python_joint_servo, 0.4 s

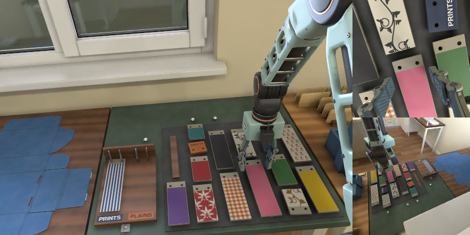R joints 13 32 -6 116 6 32 -2, 445 -129 45, 1 0 -100, -35 -94 -1, 68. Torso joints 302. Camera -15 298 703, 73 -28 -62, -40 -91 -5
arm.servo_j([0.222, 0.561, -0.099, 2.026, 0.110, 0.556, -0.043])
arm.gripper.move(0.068)
torso.move(0.302)

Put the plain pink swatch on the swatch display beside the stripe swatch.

arm.servo_j([0.226, 0.585, -0.095, 2.027, 0.114, 0.528, -0.047])
